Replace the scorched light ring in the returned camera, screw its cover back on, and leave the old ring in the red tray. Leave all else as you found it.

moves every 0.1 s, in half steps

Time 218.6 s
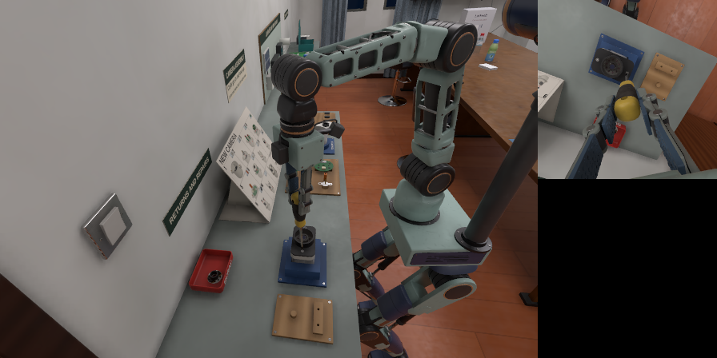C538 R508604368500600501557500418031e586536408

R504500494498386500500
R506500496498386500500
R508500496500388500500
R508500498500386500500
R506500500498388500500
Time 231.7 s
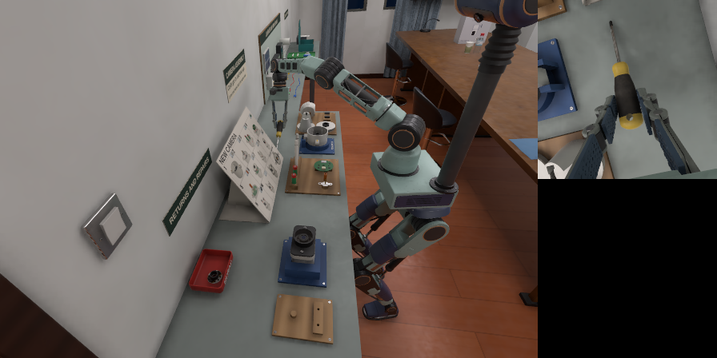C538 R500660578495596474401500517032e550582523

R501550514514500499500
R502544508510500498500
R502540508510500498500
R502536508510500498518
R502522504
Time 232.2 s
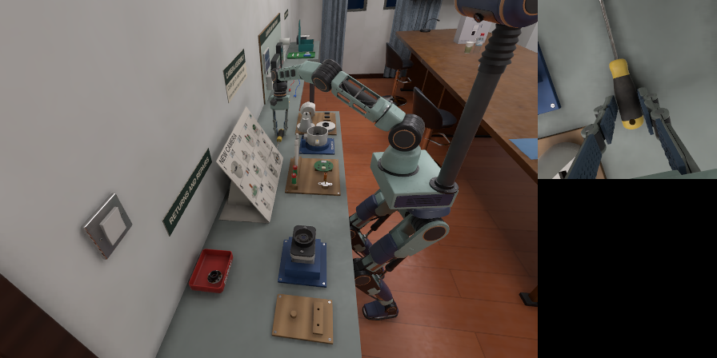C538 R500671580497598482401500517039e547583520

hold
hold
hold
hold
R498474500
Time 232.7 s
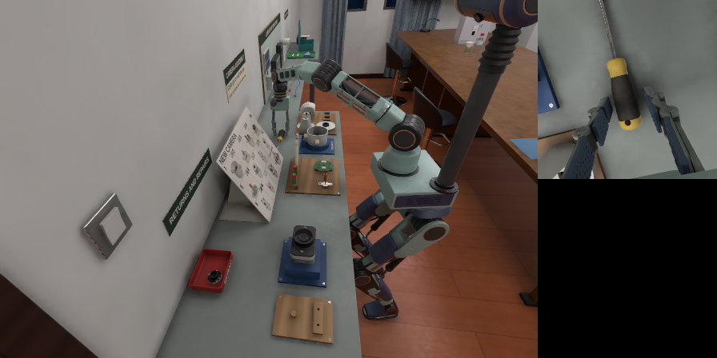C538 R500671580497598483401500517050e547583519

R500450500
R512434499504500498500
R524432495508500498500
R532424493510500498500e516446461
R536420496510500498500e518448461
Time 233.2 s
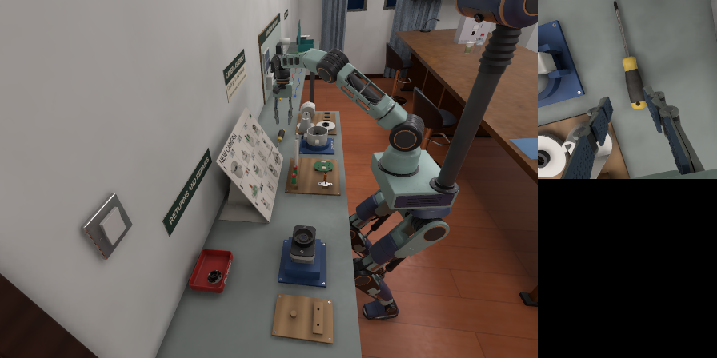C538 R506652579497599489401499517050e551573513

R534420495508500496500
R536416494510500496500
R536420494510500496500
R534420493510498498500
R528436497506500498500
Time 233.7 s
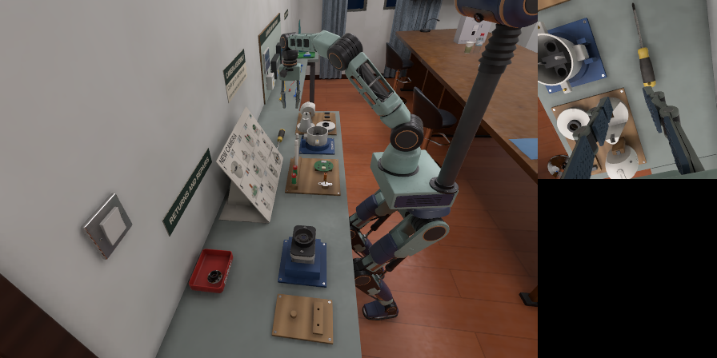C538 R515630578499600498401499517050e558559503

R520454497504500498500
R510476498
hold
R500500502500500498500
hold
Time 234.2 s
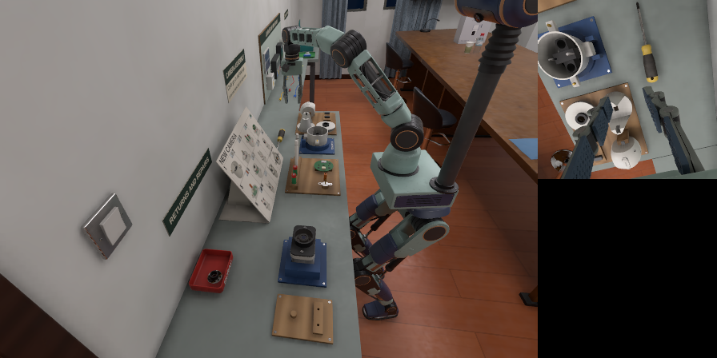C538 R517626578500600500401500517050e561557501

hold
hold
hold
hold
hold
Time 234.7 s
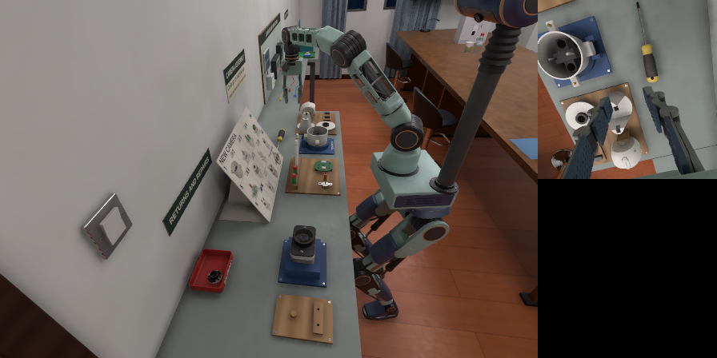C538 R517626578500600500401500517050e560557502

hold
hold
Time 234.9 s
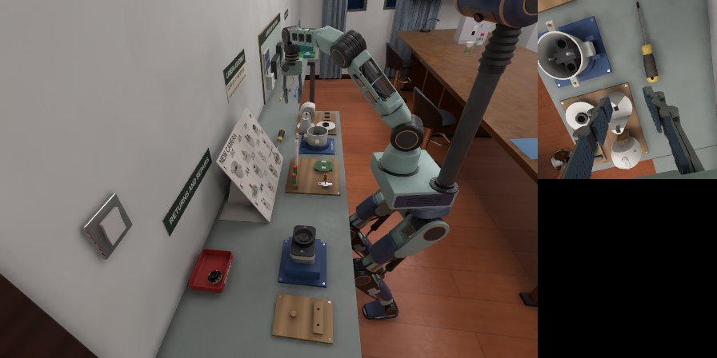C538 R517626578500600500401500517050e560557502

hold
hold
hold
hold
hold
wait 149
done
